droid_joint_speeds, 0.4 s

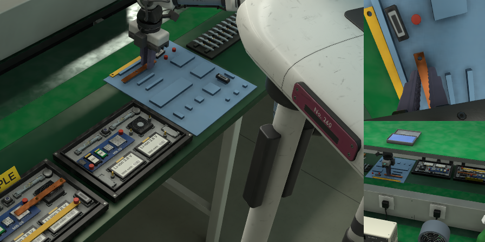R joints 33 93 -103 81 -85 78 -68, 828 64 21, 1 0 -100, -91 -41 -1, 13. Torso joints 578. Base. Camera -419 656 1040, 64 -38 -67, -44 -89 7

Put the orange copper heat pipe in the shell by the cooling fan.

[0.02, 0.06, 0.05, 0.05, 0.05, 0.05, 0.02, 1.00, 0.000, 0.000, 0.000, 0.000]
